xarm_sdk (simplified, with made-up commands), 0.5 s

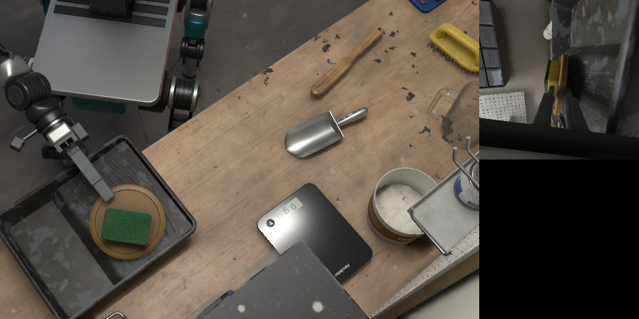R 637 145 87, 66 70 -27, -29 -10 -95, 20. Camera 1081 388 1367, -40 2 -92, -11 99 7
arm.set_servo_cartesian([636.7, 145.0, 86.8, -105.9, 8.2, -45.3])
arm.set_gripper_position(132)

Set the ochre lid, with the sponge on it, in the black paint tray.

arm.set_servo_cartesian([626.3, 137.3, 74.6, -111.1, 8.1, -44.9])
arm.set_gripper_position(172)
